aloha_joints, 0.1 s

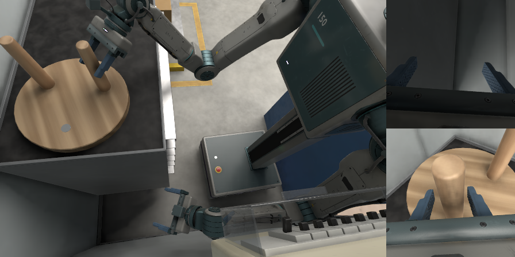R joints 40 1 103 -148 92 -22, 723 -137 784, 66 52 -55, 62 -79 0, 55. L joints -3 15 108 36 -55 -25, 577 250 483, 73 -35 -59, 43 90 0, 110. Torso joints 828. Camera 548 277 1251, -15 -38 -91, -98 16 10
[-0.047, 0.262, 1.891, 0.626, -0.957, -0.433, 1.00, 0.691, 0.015, 1.793, -2.585, 1.598, -0.390, 0.50, 0.828]

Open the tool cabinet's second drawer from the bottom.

[-0.048, 0.263, 1.891, 0.626, -0.957, -0.434, 1.00, 0.692, -0.002, 1.764, -2.603, 1.573, -0.408, 0.50, 0.828]
